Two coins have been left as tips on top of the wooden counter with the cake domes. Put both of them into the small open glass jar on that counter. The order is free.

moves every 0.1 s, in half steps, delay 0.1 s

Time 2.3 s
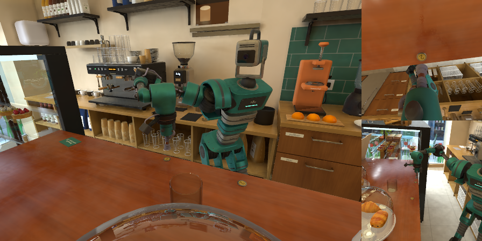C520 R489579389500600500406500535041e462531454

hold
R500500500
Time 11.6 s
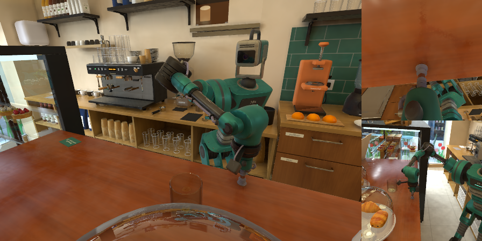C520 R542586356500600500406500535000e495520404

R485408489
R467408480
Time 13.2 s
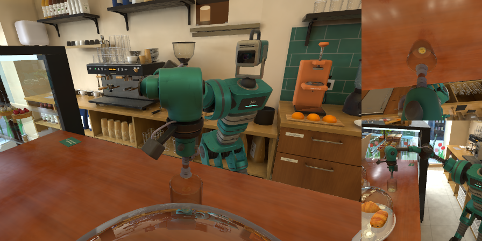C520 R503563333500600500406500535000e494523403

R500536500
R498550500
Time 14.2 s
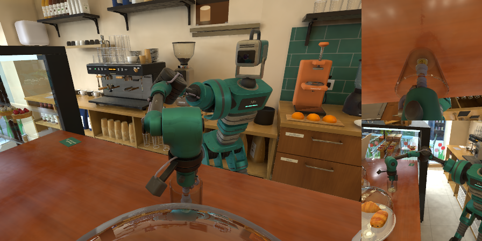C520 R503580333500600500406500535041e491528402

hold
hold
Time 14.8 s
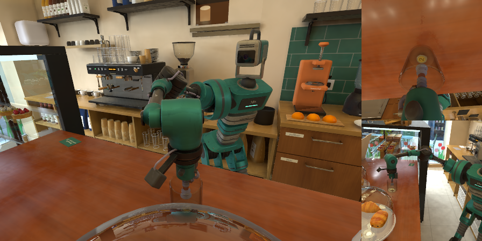C520 R503574333500600500406500535041e492527403

R502412506
R505410514
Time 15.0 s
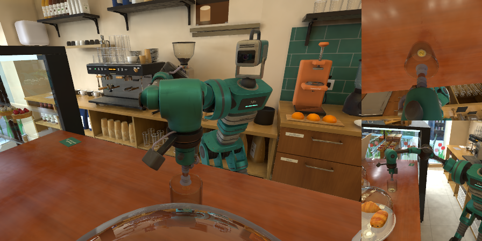C520 R503567333500600500406500535041e493524403

R510414527
R514424541
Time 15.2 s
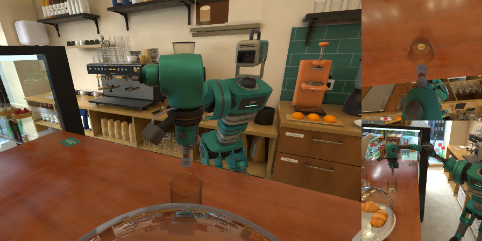C520 R503557335500600500406500535041e495520404

R515440549
R513454547
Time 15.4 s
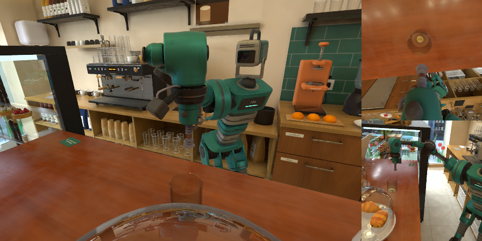C520 R505548339500600500406500535041e494516408

R510468535
R507480522
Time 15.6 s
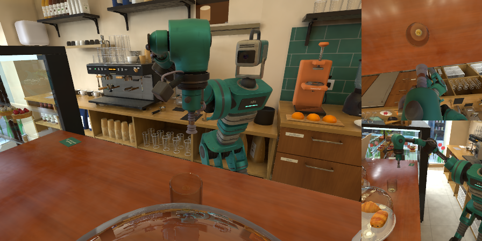C520 R507542345500600500406500535041e492513412

R503492510
hold
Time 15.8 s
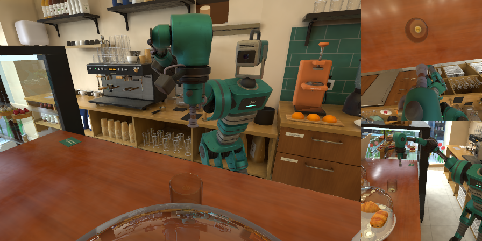C520 R508540347500600500406500535041e491512414

R500500500
hold
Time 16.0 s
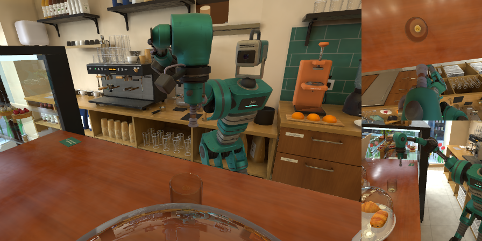C520 R508540348500600500406500535041e491512414

hold
hold
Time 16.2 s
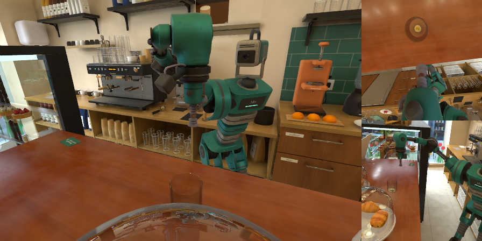C520 R508540348500600500406500535041e491512414

hold
hold
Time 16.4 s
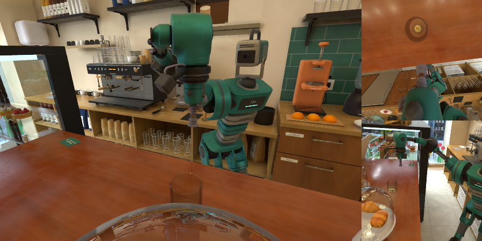C520 R508540348500600500406500535041e491512414

hold
hold
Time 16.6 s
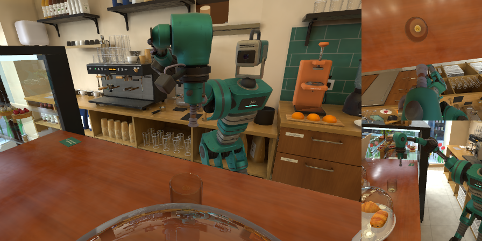C520 R508540348500600500406500535041e491512414

done
